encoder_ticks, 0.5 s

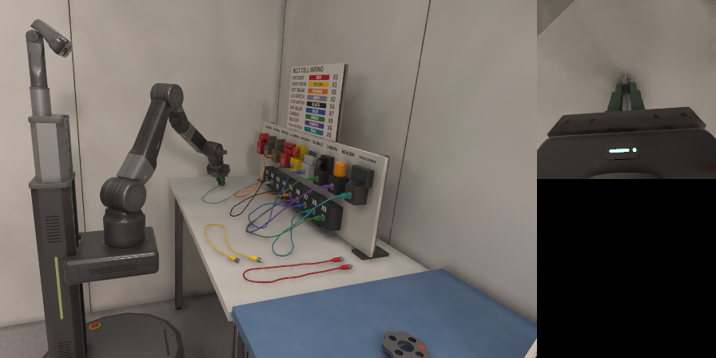R joints -45 42 82 7 27 -11, 539 411 838, 31 39 -87, 78 -62 0, 12. Torso joints 346. Base. Camera 71 -1287 1328, 39 89 -25, 92 -38 7
1531,2524,2980,2122,2350,1922,12,346,0,0,2048

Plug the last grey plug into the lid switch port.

1546,2461,2985,2104,2409,1948,0,346,0,0,2048
